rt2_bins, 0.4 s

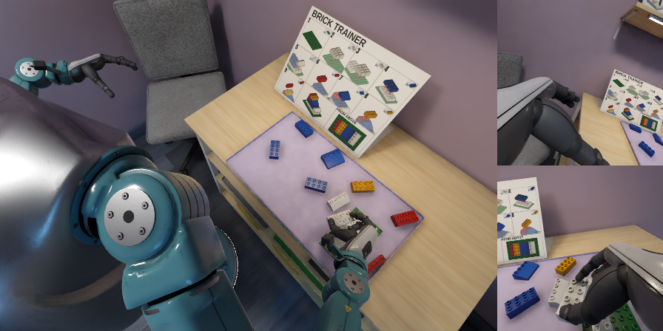R 279 -502 88, 57 46 -68, 63 -78 0, 30, tips 15 14 125, 17 74 126, 6 44 64. L 386 232 220, 5 -91 -41, -100 -2 -8, 96, tips 15 12 123, 21 -106 124, 4 -106 125. Base. Camera 22 -382 748, 41 24 -88, 41 -91 -5

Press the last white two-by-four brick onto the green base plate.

0 99 100 121 128 128 183 216 128 127 128 128 129 129 128 129 127 128 128 128 128 128 128 0 128 128 128 128 128 128 128 128 128 128 128 128
